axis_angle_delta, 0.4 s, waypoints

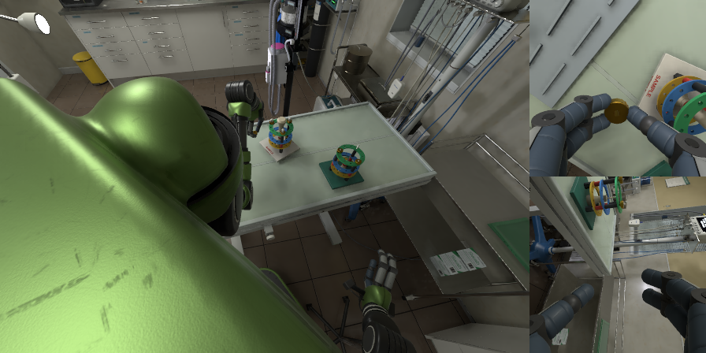R 408 -71 197, 90 40 -17, 16 7 99, 49, tips 0 -34 145, 12 33 146, -12 33 146. L 432 585 210, -2 0 -100, 97 25 -2, 15, tips 0 17 145, 12 -15 147, -12 -14 146. Base. Head 52 57. Camera 75 57 812, 34 43 -84, 79 -62 0

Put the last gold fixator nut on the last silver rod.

right position: 0.0 0.0 0.0; rotation: 0.81 0.13 0.58 0.1; thumb: 0.0 0.0 0.0; index: 0.0 0.0 0.0; middle: 0.0 0.0 0.0
left position: 12.0 -11.4 1.3; rotation: -0.03 -0.01 -1.00 8.9; gripper: 0.0; thumb: 0.0 -0.6 -0.2; index: 0.0 0.6 -0.2; middle: 0.0 0.5 -0.2
base: 0.0 0.0 0.0
